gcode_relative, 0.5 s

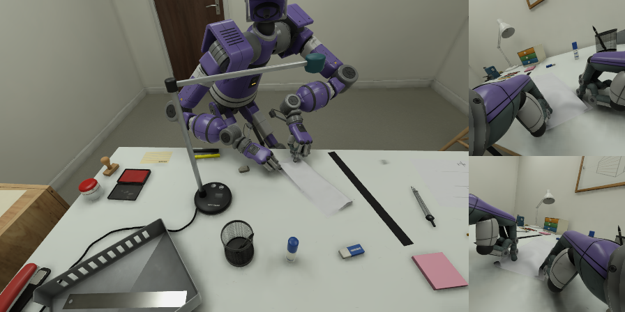R 425 -230 10, 50 41 -76, 86 -18 47, 0, tips 21 44 80, 17 48 125, 6 43 74, -10 41 66. L 440 -149 12, 20 -34 -92, -94 19 -27, 0, tips 21 -44 80, 17 -48 125, 6 -44 74, -10 -40 66. Camera 817 -687 602, -62 42 -66, 61 78 -8

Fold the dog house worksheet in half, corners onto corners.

T1 G91 G1 X0.1 Y0.1 Z0.5
T1 M100 (index) -0.4 0.5 0.5
T2 G91 G1 X-0.2 Y-2.2 Z12.1
